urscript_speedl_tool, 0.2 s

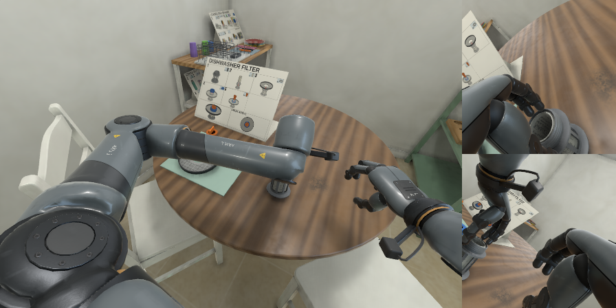R 300 363 294, -2 83 55, -4 -55 83, 41, tips 17 18 123, 26 76 124, 6 76 124, -13 40 67. L 165 421 417, -2 100 0, -23 0 -97, 59, tips 17 -8 124, 27 -82 125, 6 -85 124, -13 -40 62. Base. Head 32 41. Camera 527, 0 66 75, 100 0 0

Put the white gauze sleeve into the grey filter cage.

speedl(in_tool([0.000, 0.000, 0.000, 0.00, 0.00, 0.00]), a=5) # right
rq_move(145) # right
set_thumb([0.000, 0.000, 0.000]) # right
set_index([0.000, 0.000, 0.000]) # right
set_middle([0.000, 0.000, 0.000]) # right
set_ring([0.000, 0.000, 0.000]) # right
speedl(in_tool([-0.009, -0.002, -0.038, 0.00, 0.00, 0.00]), a=5) # left
rq_move(98) # left
set_thumb([0.000, 0.000, 0.000]) # left
set_index([0.000, 0.000, 0.000]) # left
set_middle([0.000, -0.007, 0.000]) # left
set_ring([0.000, -0.002, 0.007]) # left
set_base([0.000, 0.000, 0.00])
set_head([0.00, 0.00])
